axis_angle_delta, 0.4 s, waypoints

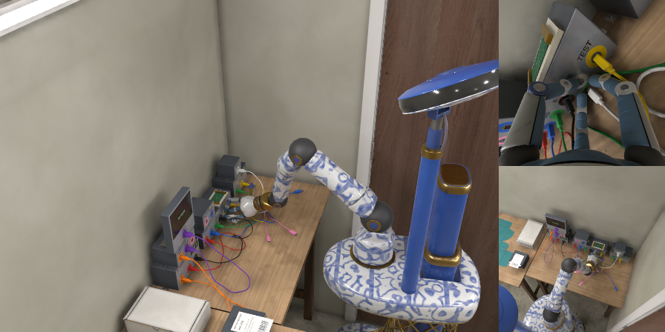R 649 -198 867, 88 -14 -46, -46 3 -89, 23, tips 0 -14 143, 19 11 147, -19 11 147. Base. Camera 140 1453 2189, 20 -82 -54, -98 -21 -4

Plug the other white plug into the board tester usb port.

position: 0.0 0.0 0.1; rotation: -0.10 -0.53 0.84 0.8; gripper: 3.5; thumb: 0.0 -1.7 0.6; index: 0.2 0.2 0.0; middle: 0.1 -0.1 0.0
base: 0.0 0.0 0.0
